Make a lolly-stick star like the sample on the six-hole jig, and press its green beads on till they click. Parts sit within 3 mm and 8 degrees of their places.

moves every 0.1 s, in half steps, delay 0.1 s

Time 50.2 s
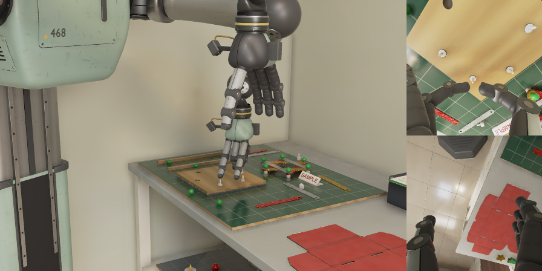C514 R523546478500600500561500579126t500425645i523574647m500574647r477574647e462452440 L528607594500600500538500593014t500517629i523401632m500485631r477398630e540501530

Li500497497
Li500499499
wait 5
L498498500
hold
hold
hold
L498496498
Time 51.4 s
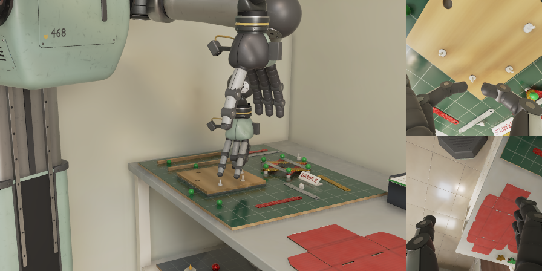C514 R523546478500600500561500579126t500425645i523574647m500574647r477574647e462452440 L528607594500600500538500593019t500519629i523397629m500483631r477398629e540501531

hold
L498494500500508500500
L498496500502546500500
L498498500502586500500
L496498501500606500500
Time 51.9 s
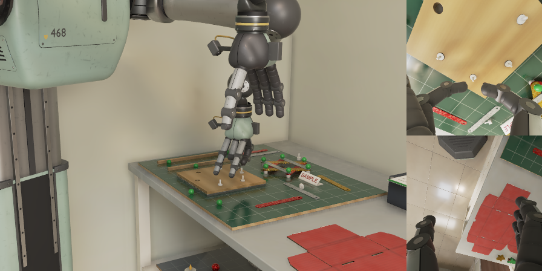C514 R523546478500600500561500579126t500425645i523574647m500574647r477574647e462452440 L528606594500600500558500581019t500519629i523397629m500482631r477398629e540502530

L496498499500610500500
L498498498500610500500e500496498
L498498500502608500500e503486504
L498498500500610500500
L496498501500612500500e496510493
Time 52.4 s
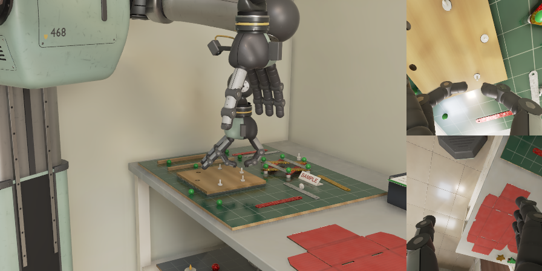C514 R523546478500600500561500579126t500425645i523574647m500574647r477574647e462452440 L528606594500600500600500494019t500519629i523397629m500482631r477398629e539504529

L498498500502612500500e500494500
L498498498502610500500
L498498498500610500500
L496498501500608500500e505490503
L498498500500608500500
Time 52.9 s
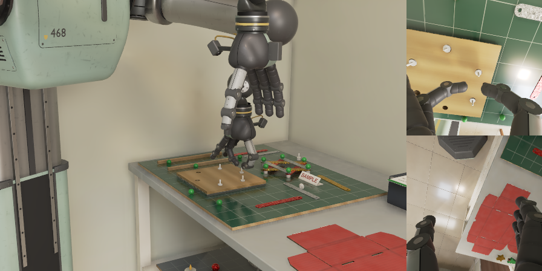C514 R523546478500600500561500579126t500425645i523574647m500574647r477574647e462452440 L528606594500600500546500411019t500519629i523397629m500482631r477398629e538506528

L498498500500602500500e499502494
L496498501500566500500
L496496499500524500500
hold
hold
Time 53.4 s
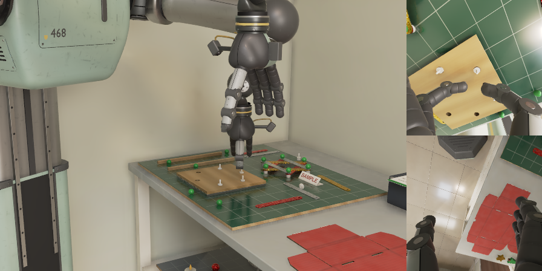C514 R523546478500600500561500579126t500425645i523574647m500574647r477574647e462452440 L528606594500600500488500401019t500519629i523397629m500482631r477398629e539505528

L498498500500544500500e498504498
L498498500500590500500e502492502
L498498500502608500500e500492500
L500498500502604500500
L509498496500574500500
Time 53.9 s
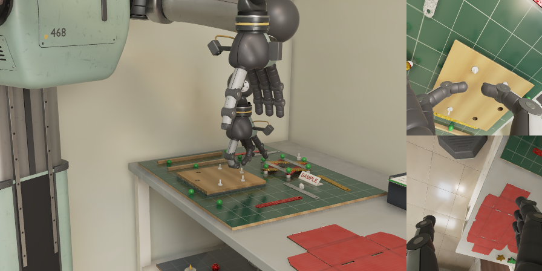C514 R523546478500600500561500579126t500425645i523574647m500574647r477574647e462452440 L528606594500600501426500433019t500519629i523397629m500482631r477397629e538505528

L525498493500540500500
L551498489500530500500
L574498485500530500500
L592498483500532500500
L600498481500532500500
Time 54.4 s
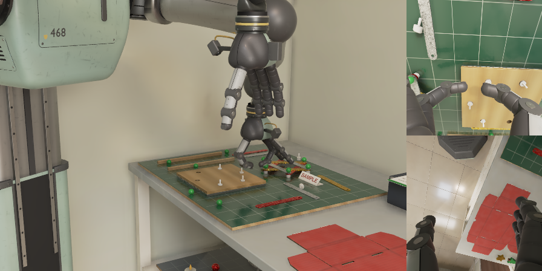C514 R523546478500600500561500579126t500425645i523574647m500574647r477574647e462452440 L544606591500600500408500462019t500519629i523397629m500482631r477398629e537504525

L602498481500532498500e505490505
L600502481500534498500e509492512
L581512485500532498500
L563524487500530498500
L533526493500520500500
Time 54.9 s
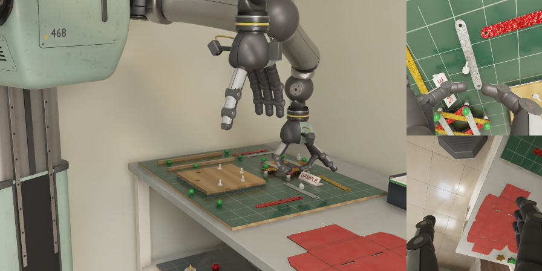C514 R523546478500600500561500579126t500425645i523574647m500574647r477574647e462452440 L567608587500600500401500488019t500519629i523397629m500482631r477397629e538504528

L514520497500510500500
L500510500
L498502498
hold
hold
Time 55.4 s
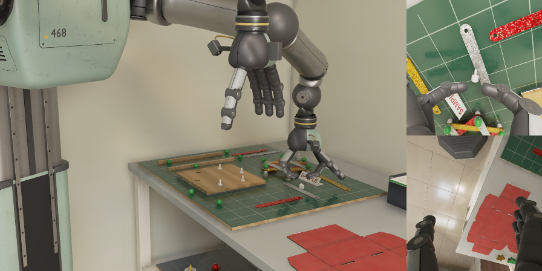C514 R523546478500600500561500579126t500425645i523574647m500574647r477574647e462452440 L571612586499600500400499495019t500519629i523397629m500482631r477397629e539507530

L496508501
L498520500500500498500
L498524500
L496524501t500498500m500502500
L496516501t500495500m500505500
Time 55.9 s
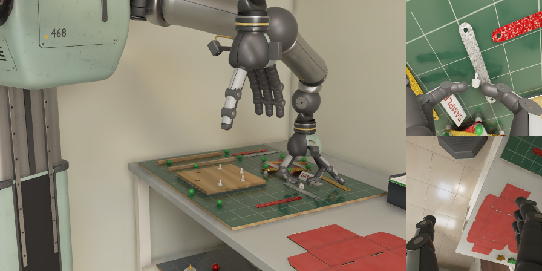C514 R523546478500600500561500579126t500425645i523574647m500574647r477574647e462452440 L571617586500600500400500495019t500519629i523397629m500482631r477397629e539510530

L498508500t500495500m500505500
Lm500506499
Lt500497500m500506499
Lt500497500m500505500
Lt500500499i500501501m500502499
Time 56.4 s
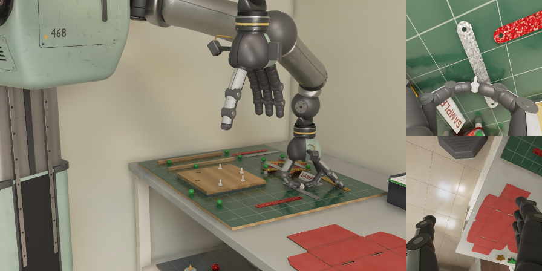C514 R523546478500600500561500579126t500425645i523574647m500574647r477574647e462452440 L571619586500600500400500495008t500515629i523397629m500489631r477397629e538511531

Lt500499498i500504504m500503497r500503503
Li500506505r500506505
Lt500497499i500506505m500505498r500507505
Li500505504m500504499r500505504
L496492499r500506505
